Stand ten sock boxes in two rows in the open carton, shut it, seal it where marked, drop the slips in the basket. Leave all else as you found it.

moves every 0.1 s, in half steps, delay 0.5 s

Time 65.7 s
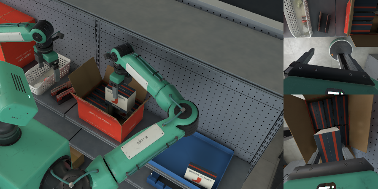C545 R499738486500600500554500584067e553687410 L420728501500600500573500432110e332700516

R498558492
R499562495
R498572496
R499576495
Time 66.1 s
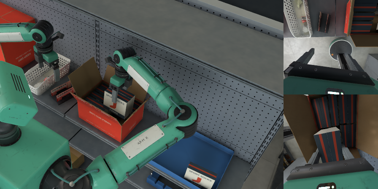C545 R498746482491599486554517583067e554694411 L420728501500600500573500432110e332700516

R496566491e501532505
R496546491e500518504
R496526491
R495514493
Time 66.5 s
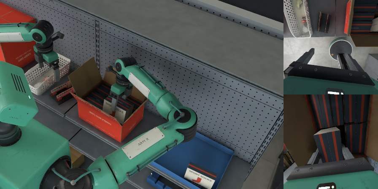C545 R498759481489598483553521582067e555701412 L420728501500600500573500432110e332700516

hold
hold
hold
hold
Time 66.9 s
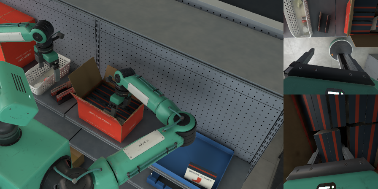C545 R497772480489598483553521582067e555706413 L420728501500600500573500432110e332700516

R499496497500500500510
R499496497500500500506
hold
hold
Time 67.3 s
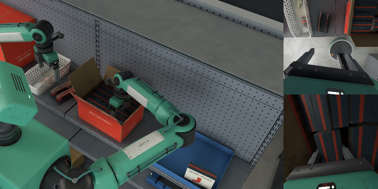C545 R497774480489598483553521582067e555706413 L420728501500600500573500432110e332700516

R501498498
R503490499
R503478499
R504460505
R504444509
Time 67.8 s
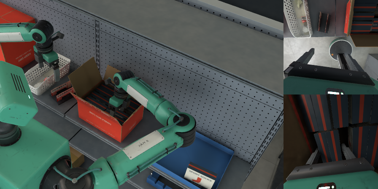C545 R496773480489598483553521582073e555706413 L420728501500600500573500432110e332700516

R505424515
R506412513500500500481e488458505
R508402507503498499500e489450498
R511392502504498498500e492450493
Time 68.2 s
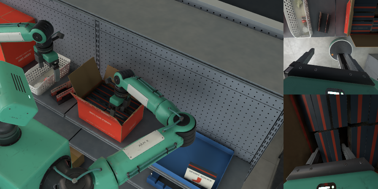C545 R497771480489598483553521582073e555704413 L420728501500600500573500432110e332700516

R518396490504498498500e497454485
R528410479504498498500e506462474
R547438463504498498500e521474452
R566464446504498498500
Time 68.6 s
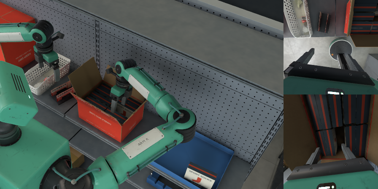C545 R498755483489598483553520582055e553696413 L420728501500600500573500432110e332700516

R582486432504498498500
R587494426504496498500
R587500426504496498500e540512408
R587500426504498498500
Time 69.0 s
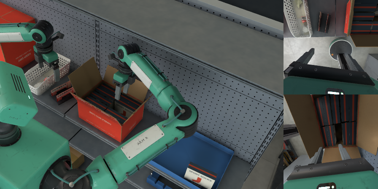C545 R503735481491599486552517584054e555687406 L419728501500600500573500432110e332700516

R586500428504498498500
R586504428504498498500
R586510428504498498500e519524412
R588516429503498495500e514522413
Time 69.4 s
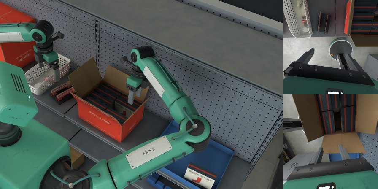C545 R522732466493599489550513585054e564690388 L420728501500600500573500432110e332700516

R585522430503498495500e510526411
R584526431504498498500e507532413
R586528432504498498500e502532418
R586528432504498498500e497528422
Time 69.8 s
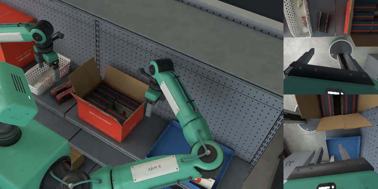C545 R537733453494599492549510586054e570694367 L420728501500600500573500432110e332700516

R585528430505498496500
R584526431503498495500
R584526431503498495500
R583526433504498498500
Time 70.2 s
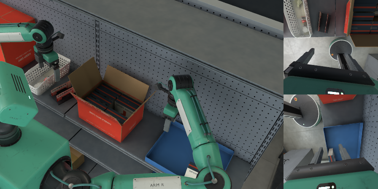C545 R556738439496600494548507587054e571700348 L420728501500600500573500432110e332700516

R580528435504496498500
R571530442
R553534457502498497500
R530536473
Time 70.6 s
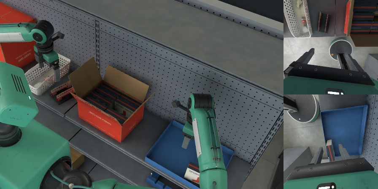C545 R574744424498600497547504588054e569707332 L420728501500600500573500432110e332700516

R512530488
R502520497
R498508499
hold
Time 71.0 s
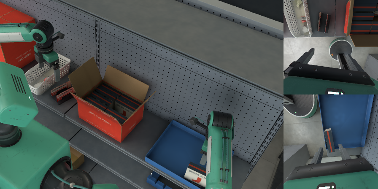C545 R590751412499600499545501589054e566711322 L420728501500600500573500432110e332700516

hold
hold
hold
R488514505
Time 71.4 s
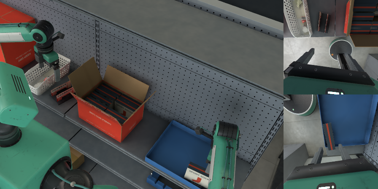C545 R593757410500600500545500589054e566712321 L420728501500600500573500432110e332700516

R479532508
R473554510
R476564509
R484554504
R493536500
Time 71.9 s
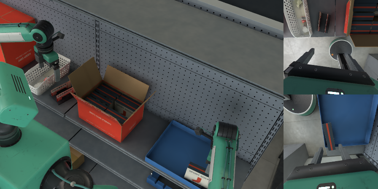C545 R593757410500600500545500589054e566713320 L420728501500600500573500432110e332700516

R498516499e498494503
hold
R497496501
R497498498500500500476
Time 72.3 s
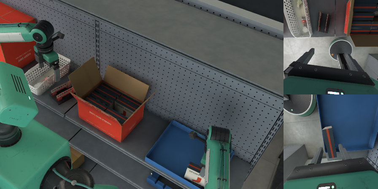C545 R588769412500600500545500589054e566714321 L420728501500600500573500432110e332700516

hold
hold
hold
hold
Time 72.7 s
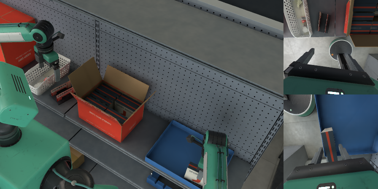C545 R588772412500600500545500589054e566714321 L420728501500600500573500432110e332700516

hold
R498480499
R498460499
R497428501
R495404501
R490394506
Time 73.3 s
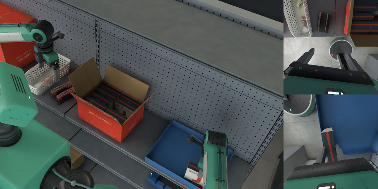C545 R588772412500600500545500589033e566714321 L420728501500600500573500432110e332700516

R482396515
R463408532
R446424549500502500500e514466552
R431434562
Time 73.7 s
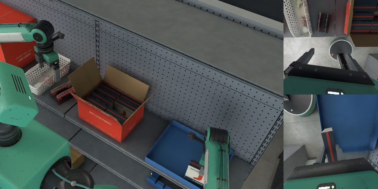C545 R588762412500600500545500589033e566712321 L420728501500600500573500432110e332700516

R427436566500502500500
R426440568500502500500
R426440568
R426440568502502501500e503456578
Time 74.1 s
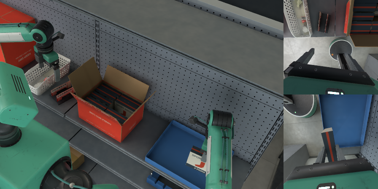C545 R583742416500600500545500589033e568707328 L420728501500600500573500432110e332700516

R426438568502504501500
R426440568
R423444568500502500500
R418456568500502500500e485458589
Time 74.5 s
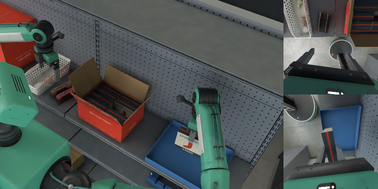C545 R569730430500600500547500588033e570700343 L420728501500600500573500432110e332700516

R415470566500502500500e481460584
R410484566e478466585
R408494566502502501500e474472587
R404498569502504501500e471476589
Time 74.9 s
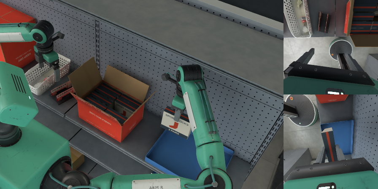C545 R554718445500600500548500588033e569691360 L420728501500600500573500432110e332700516

R404498569e465478591
R405498567500502500500e460480592
R409500565500502500500e457482589
R415512562e458490584
